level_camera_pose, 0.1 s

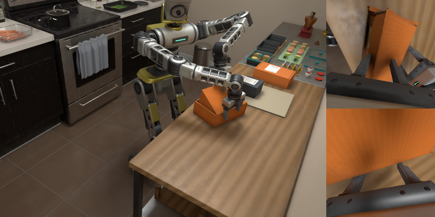R 407 774 1152, 16 96 21, 79 -25 56, 79. L 349 694 1264, 13 97 -19, 56 -23 -79, 48. Base. Camera 1684, 4 56 83, 100 -7 0
R602694538516596521579475556079 L587674566513597481556477421048 B500500500

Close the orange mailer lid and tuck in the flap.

R602694538515596522579474556079 L587676567519594472554466423047
